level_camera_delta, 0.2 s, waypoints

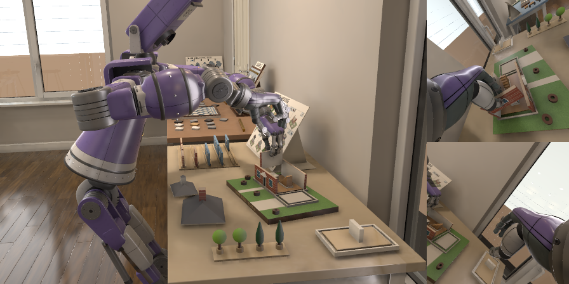R 156 275 1115, 38 91 19, 81 -43 40, 34, tips 15 22 124, 24 71 126, 6 71 126, -10 40 66. L 204 470 1524, 2 100 -2, -58 3 82, 4, tips 15 -37 124, 24 -56 125, 6 -57 125, -10 -43 57. Base. Camera 592, -1 27 96, 100 2 0

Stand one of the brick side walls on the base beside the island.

R500500500500500500499t500500500i500500500r500500500 L499504506500514500496t500496499i499503499m500504499r500500501 B500500500
